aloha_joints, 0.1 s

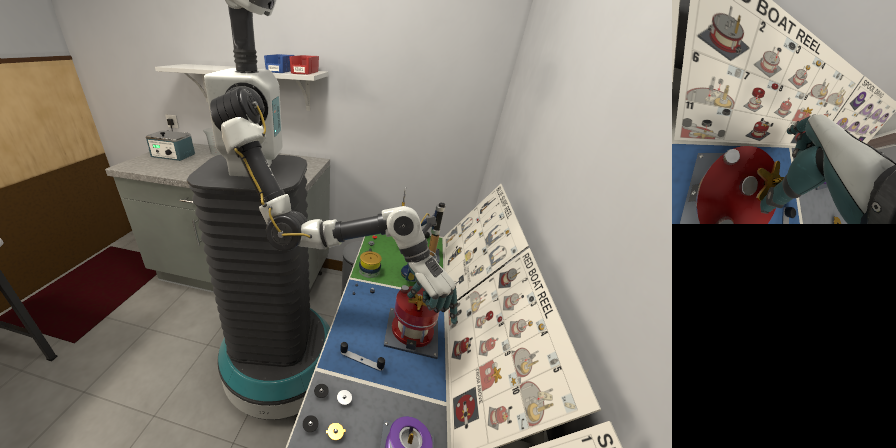R joints 23 20 85 -2 -78 37, 537 -433 152, 0 1 -100, 76 -65 0, 72, tips 14 -13 123, 15 106 124, 6 44 75, -10 40 66, -22 39 59. Torso joints 425. Base. Camera 334 -1015 712, -6 86 -51, 100 8 2
[0.400, 0.357, 1.476, -0.043, -1.360, 0.649, 0.75, 0.014, -0.013, 0.123, 0.015, 0.106, 0.124, 0.006, 0.044, 0.075, -0.010, 0.040, 0.066, -0.022, 0.039, 0.059, 0.425, 0.000, 0.000, 0.000]

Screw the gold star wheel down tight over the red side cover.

[0.468, 0.323, 1.387, -0.058, -1.317, 0.586, 0.75, 0.015, -0.012, 0.123, 0.015, 0.106, 0.124, 0.006, 0.044, 0.075, -0.010, 0.040, 0.066, -0.021, 0.039, 0.059, 0.425, 0.000, 0.000, 0.000]
